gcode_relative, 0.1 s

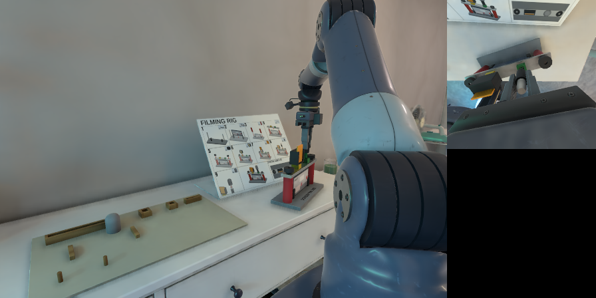R 475 -414 1088, 1 0 -100, 29 -96 0, 22. Base. Camera -45 331 1263, 79 -58 -21, -59 -80 -1

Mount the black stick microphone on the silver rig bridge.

G91 G1 X-0.1 Y-0.4 Z-2.5 A0.0 B0.0 C0.0 S11.6
